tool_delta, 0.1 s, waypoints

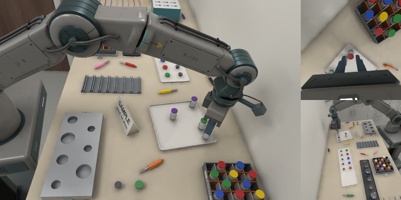R 222 515 396, 0 100 1, -53 1 -85, 30. Camera 587, 5 72 69, 100 -7 0

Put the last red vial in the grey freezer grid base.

R500500509
